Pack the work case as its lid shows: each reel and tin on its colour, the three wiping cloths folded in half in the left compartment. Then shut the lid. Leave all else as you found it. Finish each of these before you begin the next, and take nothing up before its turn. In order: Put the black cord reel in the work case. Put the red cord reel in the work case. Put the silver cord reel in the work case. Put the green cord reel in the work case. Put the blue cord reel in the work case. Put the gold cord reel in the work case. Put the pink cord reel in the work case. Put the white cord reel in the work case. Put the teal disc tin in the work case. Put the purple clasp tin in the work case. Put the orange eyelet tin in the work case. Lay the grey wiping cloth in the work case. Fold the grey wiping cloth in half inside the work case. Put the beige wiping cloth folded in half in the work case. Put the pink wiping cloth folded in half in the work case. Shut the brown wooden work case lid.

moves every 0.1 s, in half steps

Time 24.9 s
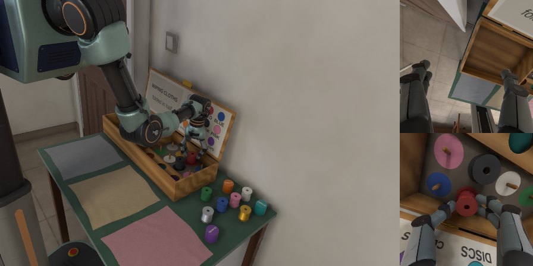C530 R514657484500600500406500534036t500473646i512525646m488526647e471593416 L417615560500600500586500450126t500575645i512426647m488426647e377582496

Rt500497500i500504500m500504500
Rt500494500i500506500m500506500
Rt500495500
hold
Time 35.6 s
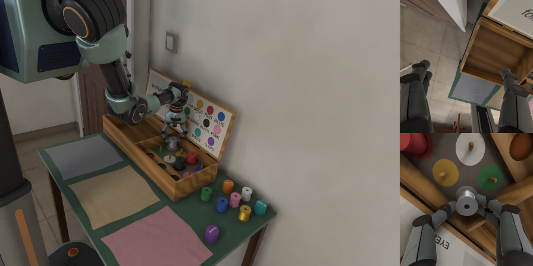C530 R491657509500600500400500491032t500475646i512524646m488523647e456588438 L417615560500600500586500450126t500575645i512426647m488426647e377582496

Rt500499500i500502500m500502500
Rt500497500i500503500m500503500
Rt500497500i500504500m500504500
hold
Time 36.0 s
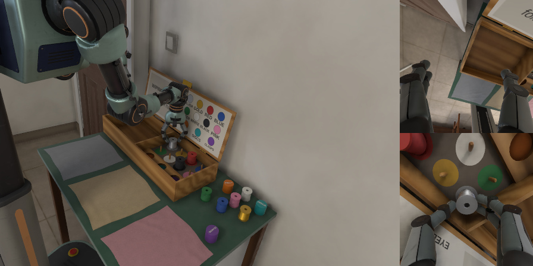C530 R491657509500600500400500491038t500472646i512527646m488526647e456588438 L417615560500600500586500450126t500575645i512426647m488426647e377582496

Ri500501500m500503500
hold
Rm500503500
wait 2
Rt500499499m500503500
hold
Rm500503500
Rt500498500m500504500
R500492500
R500480500
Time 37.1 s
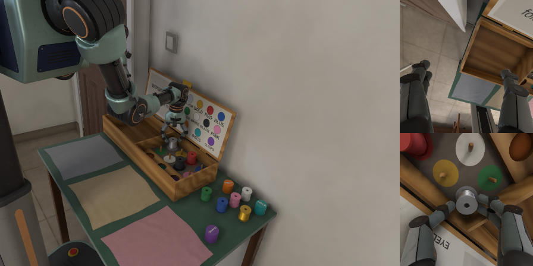C530 R491656509500600500400500492041t500470645i512528646m488529647e456588438 L417615560500600500586500450126t500575645i512426647m488426647e377582496

R501466496m500501500
R505456487m500499500
R515456467500496500500t500501500m500499500
R531468441500494500500i500501500
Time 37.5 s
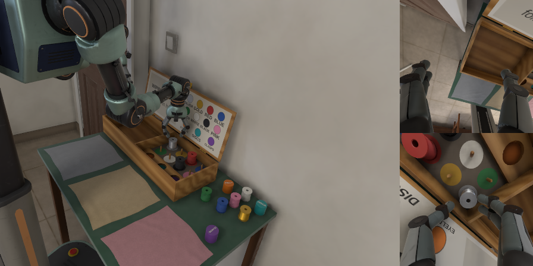C530 R493648507500600500400500490043t500469645i512528646m488530647e455590435 L417615561500600500586500450126t500575645i512426647m488426647e377582496

R543480420497492501500m500499500
R548486413497492501500
R548490411500490500500
R548494411500486500500
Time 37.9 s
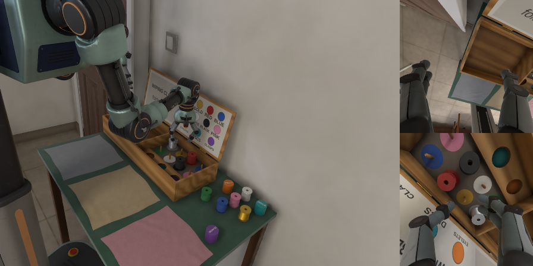C530 R501645491500600500401500485042t500470645i512529646m488529647e463594420 L417615560500600500586500450126t500575645i512426647m488426647e377582496

R548498413500486500500
R548500413500486500500
R549502409500486500500
R549500409500486500500
